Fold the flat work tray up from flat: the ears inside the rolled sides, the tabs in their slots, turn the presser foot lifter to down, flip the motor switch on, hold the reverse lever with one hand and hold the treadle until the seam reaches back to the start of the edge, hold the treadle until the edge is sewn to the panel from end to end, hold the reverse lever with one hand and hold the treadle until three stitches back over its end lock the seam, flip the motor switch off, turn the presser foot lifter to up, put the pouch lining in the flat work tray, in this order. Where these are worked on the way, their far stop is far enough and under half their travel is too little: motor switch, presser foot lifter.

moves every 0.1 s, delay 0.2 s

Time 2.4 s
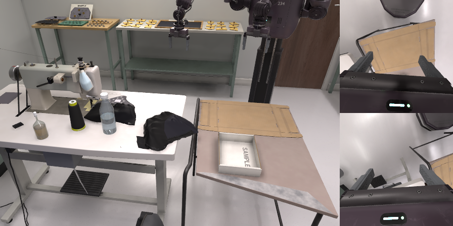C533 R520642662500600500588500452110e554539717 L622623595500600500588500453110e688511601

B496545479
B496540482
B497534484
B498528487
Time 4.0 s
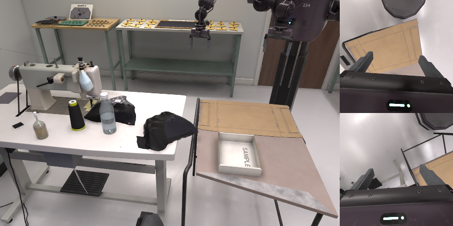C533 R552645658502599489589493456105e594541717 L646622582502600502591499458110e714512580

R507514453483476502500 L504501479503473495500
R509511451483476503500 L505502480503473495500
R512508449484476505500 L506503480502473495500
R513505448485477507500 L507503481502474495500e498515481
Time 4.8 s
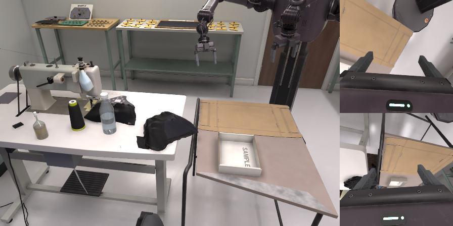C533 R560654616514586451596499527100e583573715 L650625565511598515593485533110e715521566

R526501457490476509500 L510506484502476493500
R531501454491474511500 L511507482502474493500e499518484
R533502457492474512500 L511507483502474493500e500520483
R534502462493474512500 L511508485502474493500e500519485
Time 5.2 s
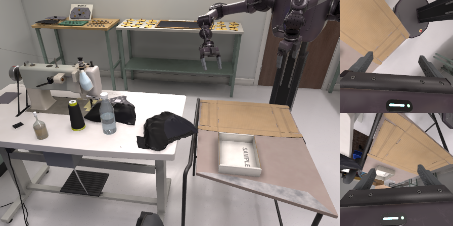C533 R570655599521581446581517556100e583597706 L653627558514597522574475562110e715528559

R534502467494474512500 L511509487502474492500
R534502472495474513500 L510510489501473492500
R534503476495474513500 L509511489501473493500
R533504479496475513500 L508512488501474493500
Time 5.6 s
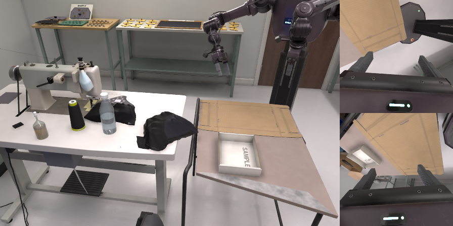C533 R585657583527581448548535580100e582606691 L657631552515594530540466585110e717535553

R533504482497475514500 L509513489501474493500
R531504485497475514500e497498471 L508515490501474494500
R529504488498475514500e496494473 L508515490501474494500
R526503490498475514500e495491473 L508516490500473494500
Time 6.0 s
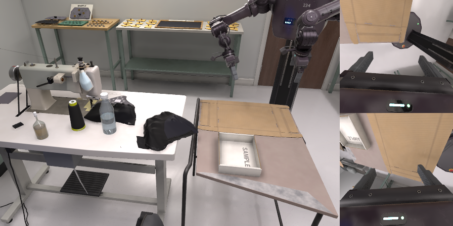C533 R597659576530584454511545589100e581609682 L660637548511592537504463593110e719541549

R525504492498475515500e497491473 L507516490500473494500
R522503493498475515500e497488474 L508516489500473495500
R520503494499475515500e497485474 L509517488499473495500
R517502496499475515500e497483474 L511517488499474494500
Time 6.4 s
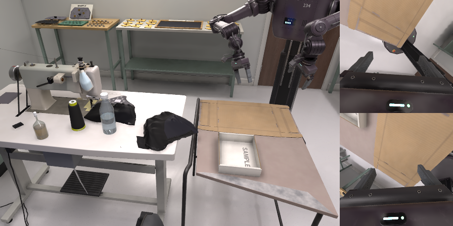C533 R608661571527589462467545583100e580605671 L663644543504591541463463586110e725549543

R514502497499475515500e498481475 L513516487500474493500
R511502498499476515500e500483476 L516516486500474493500
R509501498500476516500e500481477 L518516486499474492500
R507501499501476516500e501478475 L520516486499474492500
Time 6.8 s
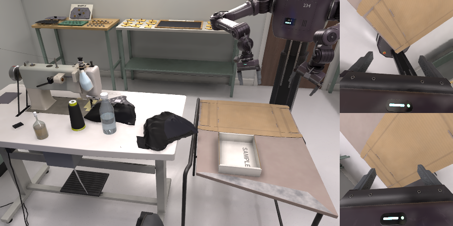C533 R615662569517594470426532559100e578596659 L669653536496592540425470560110e735558539

R503500499501476516500e503477475 L522516486500474492500
R500499500501476517500e504478478 L525516486500474491500
R499498500501478516500e505477479 L526515486499475491500
R499499501501486510500 L518510492499484494500
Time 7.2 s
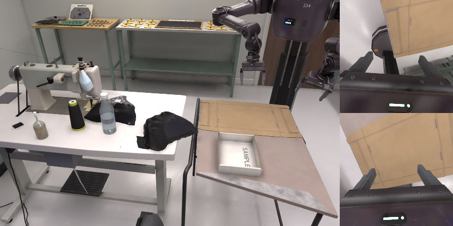C533 R616663568505597475406513531100e579588651 L677659530492592538407480530110e742563538

R499499501501495504500
hold
hold
L500499501500500500500
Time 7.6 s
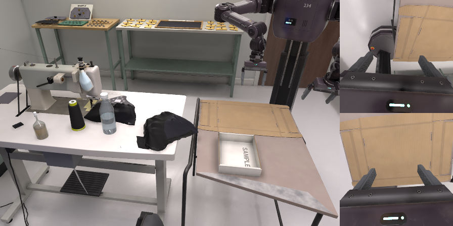C533 R616662568496597477401500514100e580582646 L683663526492593536401487511110e747566538

hold
R501499502
hold
R501499502
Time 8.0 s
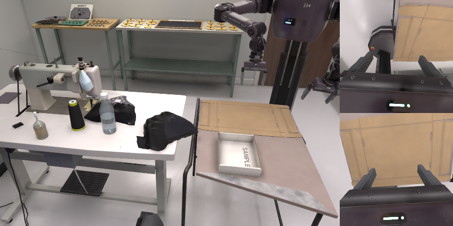C533 R616662568496597477401500514100e580582645 L683663526492593536401487511110e747565538

hold
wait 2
R500504501e500505500 L500503501e495504500
R500511501e500513500 L500511502e495512500
R500519502e500520500 L500519502e495521500
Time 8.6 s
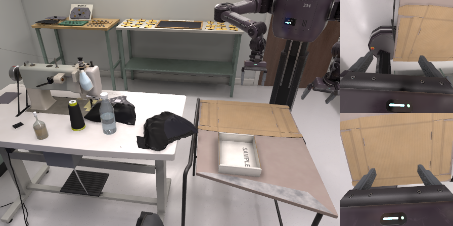C533 R616662568497597477401500514100e580583646 L683663526492593536401487511110e747566538

R500524501e500523500 L500524501e495524499
R500522501e501521499 L500522501e495521499
R500516501e500517499 L500516501e495517500
R501516501e500518499 L500516501e496519500
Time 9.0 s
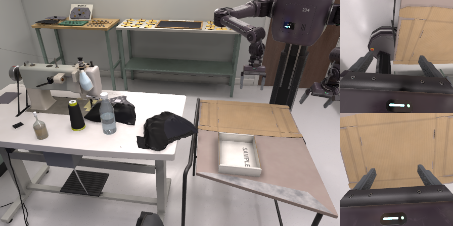C533 R616671568497597477401500514100e580590646 L683671527492593536401487511110e747573538

R500515501e500518499 L501514501e497519500
R500508501e500512499 L501508501e497513500
L500501501
hold
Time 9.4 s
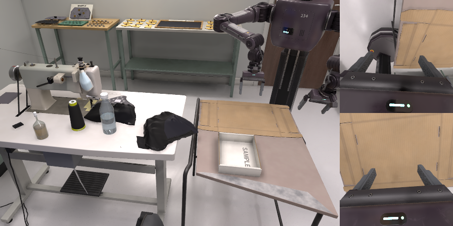C533 R616678568497597477401500514100e580598646 L683679527492593536401487511110e747581538

hold
hold
R499518497 L500500501500500500460
R499535493499500500500 L500500501500500500460
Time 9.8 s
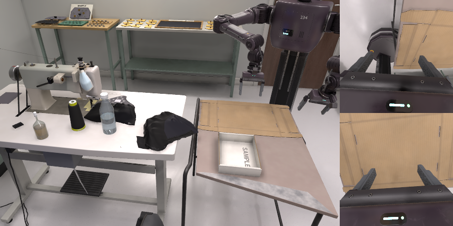C533 R616679568497597477401500514100e580598646 L683679527492593536402487511110e747582538

R499541491 L500500501500500500460
R498540491
R498540492
R499538493
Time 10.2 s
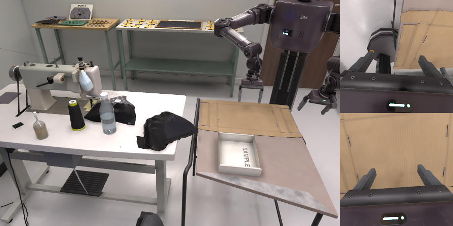C533 R616691565497597476401500514100e582604644 L683679526492593536401487511110e747582538

R499527496 L501504501501500500460
R500514499 L501509500503500501460
R500506501 L501511499504499501460
R500503501 L501512499504499501460
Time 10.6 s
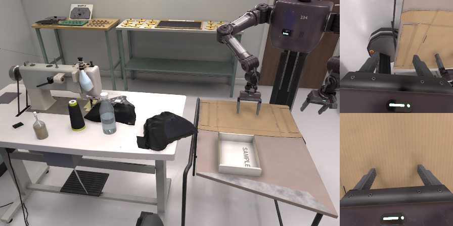C533 R615707562497597476401500514100e586612640 L683680526492593536402487511073e747582538

R500503501 L501511499503499501460
R502504502 L501511499503499500460
R514505507502500499500 L501511498503500501460
R528505513505500499500 L500512499504500501470
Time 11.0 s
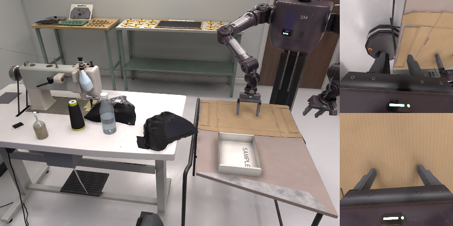C533 R615708562497597476401500514100e586612640 L683685526490590542402485509045e744586538

R537505518506500499500 L501511498503499501500
R536505518506501499500 L502511498503499501500
R536505518506501499500 L501510499503499501500
R535505518506500498500 L501511499503499501500
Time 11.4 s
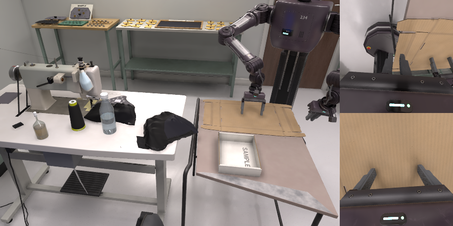C533 R626708566497598481401500515100e589614636 L683691524488588547402483507000e739591538

R535505518507500498500 L501511499504499501500
R535505518506500499500e515505483 L501511499504499501500
R535504517506500499500e516506484 L501511499503499500500
R535504518506500498500e517503483 L501511499503500500500
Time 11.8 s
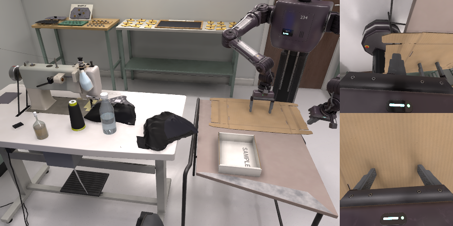C533 R638709572498599488401500516100e593616632 L684696523486585551402481505000e736594538

R535504518506501498500e518498481 L500510499503500501500
R532505517506501499500e517496482 L501511500503499501500
R519509511504500499500e513498488 L501511499504499501500
R505513505e506500495 L501510499504499501500
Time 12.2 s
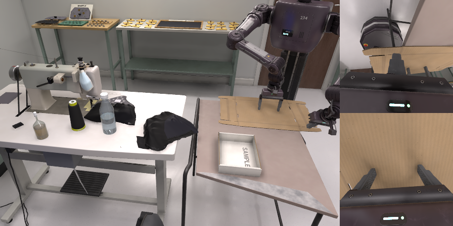C533 R654709579499600497401500517100e602615623 L684702522485582556402480503000e729601539

R500514503e503502498 L500505500
hold
L500500500
hold
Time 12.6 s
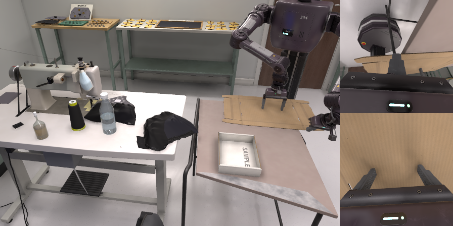C533 R657709580500600499401500517100e603614621 L684705522483579559402479501000e725604541

R500512504
R500503503
R498494503e497491499
R490491498e495483498
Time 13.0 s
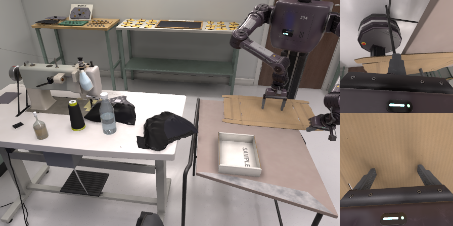C533 R657709580500600499401500517100e603613621 L685705522483579559402479501000e725605541

R483493493500499500500e494485500
R487500496e497495501
R496505499
R500506501
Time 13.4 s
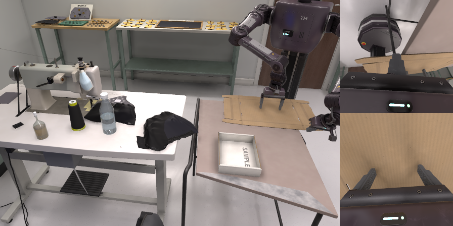C533 R652707578500600500401500516100e601609621 L685705521483579559402479501000e726604540

R500504501
R500503501
R501503502
R506503504
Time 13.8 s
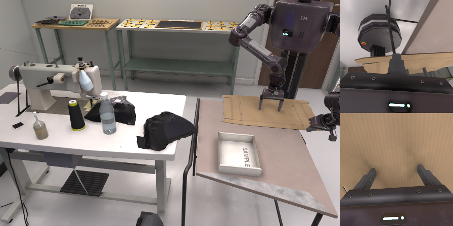C533 R652709577500600500401500516100e601609621 L685705521483579559402479501000e726604540

R512503507
R515503509
R513504509
R507509507
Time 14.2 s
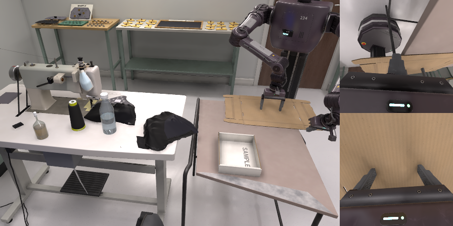C533 R655709579500600500401500516100e602610620 L684705521484579559402479501000e725604540

R501513504
R500514503
hold
hold
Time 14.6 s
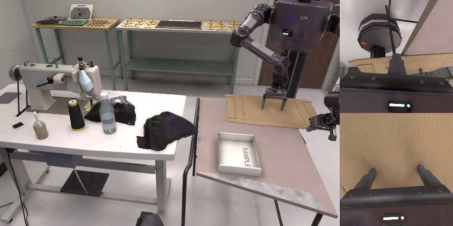C533 R657709580500600499401500516100e603611620 L685705522483579559402479501000e725604540

hold
L497515512
L494528522
L496521522500499500500
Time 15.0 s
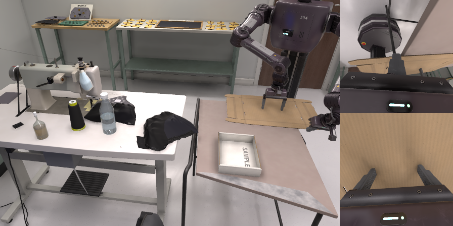C533 R657709580500600500401500516100e603611620 L684708523483579559402479501000e725606541

L499505515
L501495507498500500500
L501490505497501499500
L501487506494502498500
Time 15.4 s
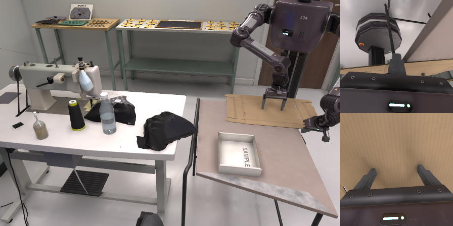C533 R657709580500600500401500516100e603611620 L683713529483580558402479500000e729609541

L501484508491503498500
R499514503 L501483510490503498500
R499514502499501500500 L500483512489502497500
L500485515488502497500
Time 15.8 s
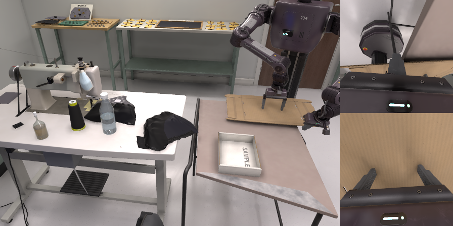C533 R657709580500600500401500516100e603611620 L684708530487587548402482506000e738603539

L500487517488503497500
L500490518489503497500
L500492518489502497500
L500496519488501497500
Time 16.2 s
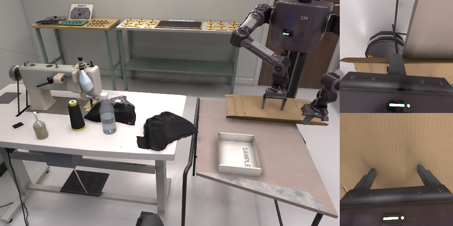C533 R657709580500600500401500515100e603611620 L685702535493596528401489512000e748595538

L501499520488501497500
L503502521490501497500
L504504521491501497500
L504507519493501497500e491500499
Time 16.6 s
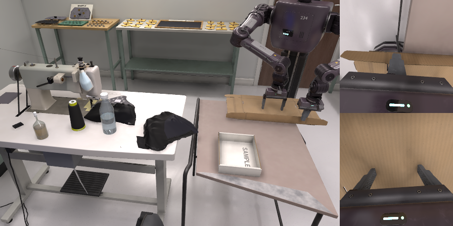C533 R657709580500600500401500515100e603611620 L685701540497599511401495515000e750594538

L503509516495501497500
L502508510
L502506504
L501503487
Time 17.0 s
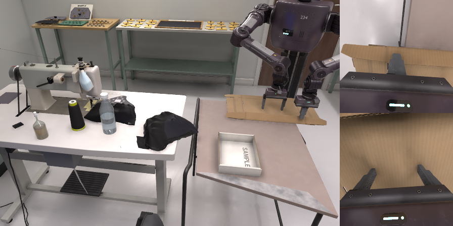C533 R657709580500600499401500515100e603610620 L685703545500600499401500516000e748594538

L502501468
L510500460
L520500465500500500500
L533503478
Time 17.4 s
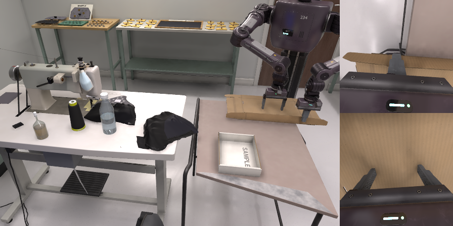C533 R657709580500600499401500515100e603611620 L686703537500600500401500516000e747594538

L540506494500500501500
L533504516500500504500
L519501534501500507500e538500512
L503500540501500509500e528499510
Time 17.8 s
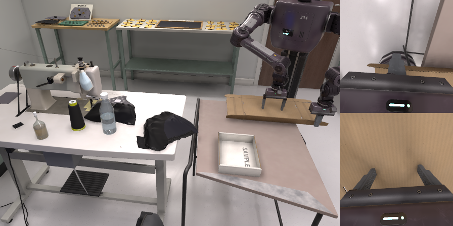C533 R657709580500600499401500515100e603610620 L701705530499600500401499516000e759593540

L490501539502500509500
L479500532502500508500
L470500524502500508500
L463500512502500509500
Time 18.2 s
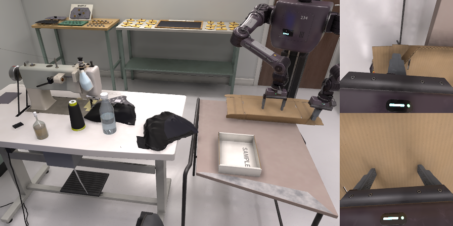C533 R657709580500600499401500515100e603611620 L699705548484599502403484516000e771594544

L461500501502500509500
L463500488501500509500
L470496481501500509500
L489479492501500506500
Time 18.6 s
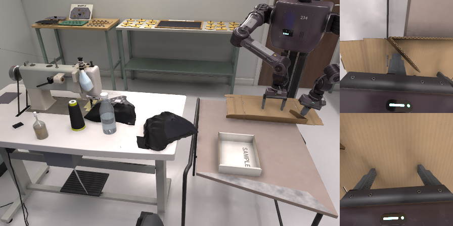C533 R657709580500600499401500515100e603611620 L683705549471596504405471515000e765597542

R499511502 L504463506500500502540e519484506
R499492502 L498461512499500497540e501481499
R498473505499501499500e491480501 L484468512499500494540
R490474518494500498500e476475514 L473479516499500492540
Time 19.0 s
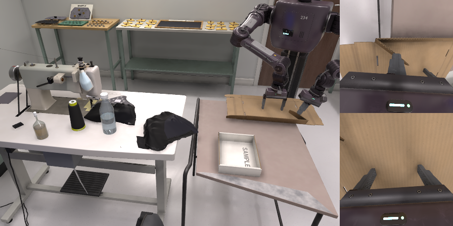C533 R657708580500600500401500516100e602610620 L680692549468595505407467515002e768592543

R482488535489499498460e463485533 L469489521499500492540
R480496544486499498460e459494546 L469501524499500492540
R480498545486499498460 L470510523498500492540
R481498543486498498500 L471515522498500492540
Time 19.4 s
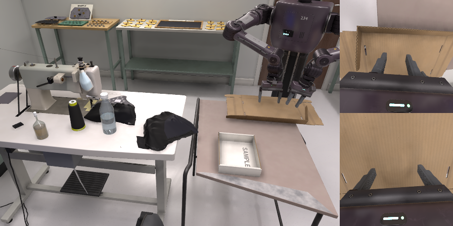C533 R652701590502599489401504515100e593603627 L669687555477597504404477515052e754589539

R483498539487498498460 L473515520499500493526
R490499524492499498460 L484509513
R497500509498500499460 L495502505
R501500500500500500460
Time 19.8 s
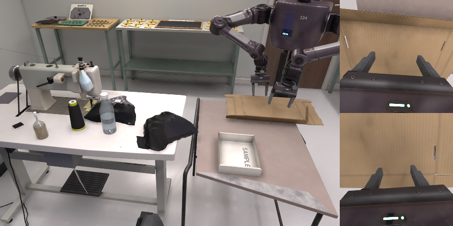C533 R643700608506595469401510511060e576602658 L656693564489599502402489516100e727592539

R502500498500500501460 L503500499500500500500
R501500500500500501467
R500500501 L500500501
hold
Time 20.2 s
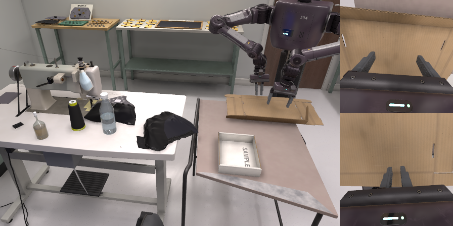C533 R644700608506595469401510511004e576602658 L657693564489599502402489515100e727592539

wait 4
R501500500
L502500500
hold
hold
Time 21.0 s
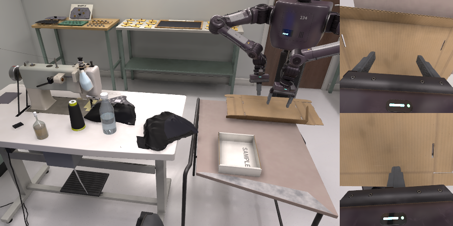C533 R644700608506595469401510511000e576602658 L656693564489599502402489516100e727592539

hold
R493500516495500499500 L491508508499500498500
R486499532490499498500 L482517515499500495500
R482499539488499497500 L481523518499500493500
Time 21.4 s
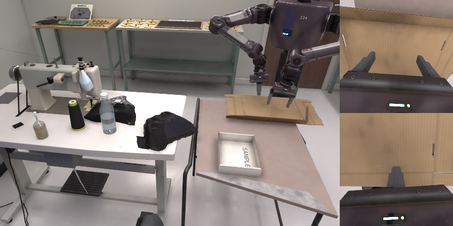C533 R644700607506595469401510511000e576602658 L657693564489599502402489516100e727592539

R482500537488499498500 L485526516499500493500
R484505533487498498500 L491523510499500495500e471513514
R484515529486498498500 L497512504e484505508
R485520522488499500500e515501531 L501505500
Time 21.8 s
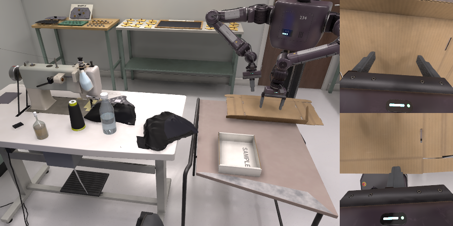C533 R636700622510589455401515508000e576600696 L649703570498600501401498516100e711599544

R491516509493499501500 L501506499
R497514496 L500510500500499500500
R501517487499499500500e493517479 L500510500
R503517485e494518480 L501509500
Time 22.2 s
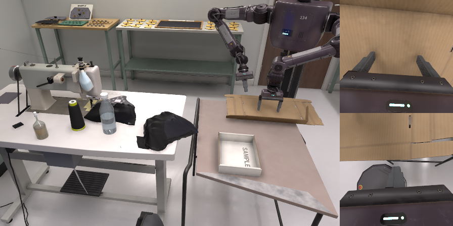C533 R630708631512580441402517503000e581601709 L648708571500600500401500515100e707601547

R502509486e497513486 L501510500
R500500488501500500500e499505494 L501513500
R500494494503500500500e501499502
R500489494504501500500e501495507
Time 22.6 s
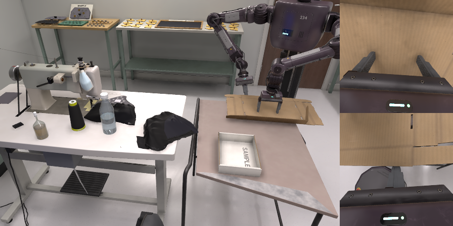C533 R631713625513580441402517502000e579606703 L648709571500600500401500515100e706602547

R500486493507502501500
R500483491509502501500
R500482487510502501500
R501482484511501502500 L502514501
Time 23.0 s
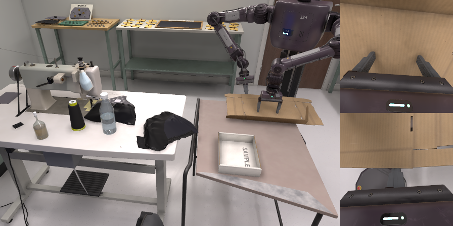C533 R631711625511584448401516505000e580605704 L648709571500600500401500515100e706602547

R501483482511501502500
R500485480511501502500
R500489479511501502500
R499493479511501502500
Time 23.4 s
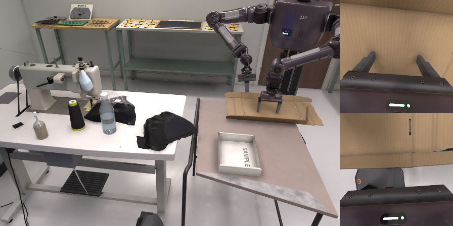C533 R630704622507594467401511511000e576605691 L647709571500600499401500514099e706602547

R498496479512501503500
R497499479512501503500
R496501478510501503500
R496502479508501503500e507497458
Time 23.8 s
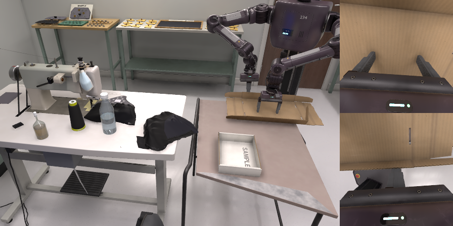C533 R630702616504599486401506513000e575607669 L647709571500600499401500514099e706602547

R496504481506501502500e507495466
R497506486504500502500e506500478
R498506492502500501500
R498504501
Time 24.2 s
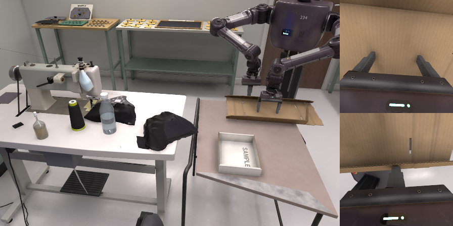C533 R629703609501600498401502515000e577606656 L647709571500600499401500514099e706602547

R498501522
R493499540
R481499542
R469500531
